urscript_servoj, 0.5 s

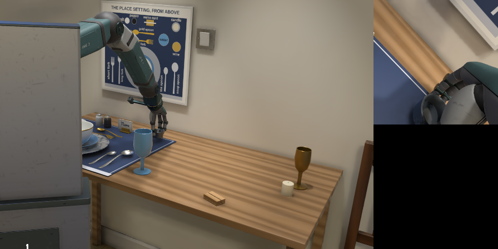R joints 40 67 70 7 0, 627 -445 47, -2 1 -100, 76 -64 -2, 41, tips 15 17 124, 21 74 125, 4 74 126. Torso joints 668. Base. Camera -966 -99 583, 92 -27 -29, -27 -96 6
servoj([0.6969, 1.1616, 1.2143, 0.1281, 0.0039])
rq_move(145)
set_thumb([0.015, 0.017, 0.124])
set_index([0.021, 0.074, 0.125])
set_middle([0.004, 0.074, 0.126])
set_torso([0.668])
set_base([0.000, 0.000, 0.0000])

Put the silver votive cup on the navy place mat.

servoj([0.6963, 1.1719, 1.2170, 0.1067, 0.0059])
rq_move(184)
set_thumb([0.016, 0.033, 0.121])
set_index([0.020, 0.063, 0.123])
set_middle([0.004, 0.068, 0.124])
set_base([0.000, 0.000, -0.0003])
